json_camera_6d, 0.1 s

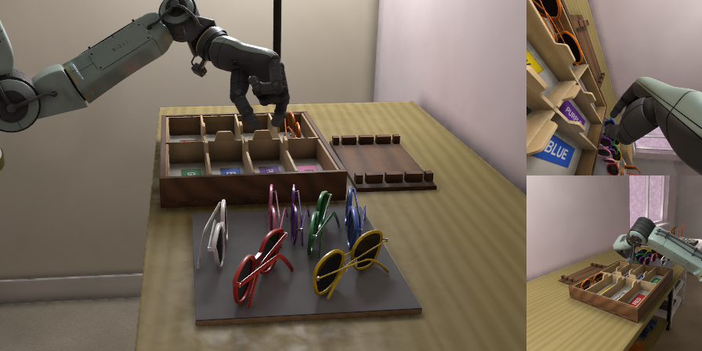R 4 -99 1275, 15 91 -39, 98 -17 -2, 7, tips 19 37 148, 21 74 150, 8 52 89, -13 49 80. Base. Camera 467, 0 -94 -35
{"arm": {"position": [0.004, -0.099, 1.275], "rotation": [0.090, 0.383, 0.920, 0.984, -0.175, -0.023], "gripper": 0.007, "thumb": [0.019, 0.037, 0.148], "index": [0.021, 0.074, 0.150], "middle": [0.008, 0.052, 0.089], "ring": [-0.013, 0.049, 0.080]}, "base": [0.000, 0.000, 0.000]}

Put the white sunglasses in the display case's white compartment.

{"arm": {"position": [-0.008, -0.081, 1.226], "rotation": [0.104, 0.391, 0.915, 0.984, -0.171, -0.039], "gripper": 0.007, "thumb": [0.019, 0.037, 0.148], "index": [0.021, 0.074, 0.150], "middle": [0.008, 0.052, 0.090], "ring": [-0.013, 0.049, 0.079]}, "base": [0.000, 0.000, 0.000]}
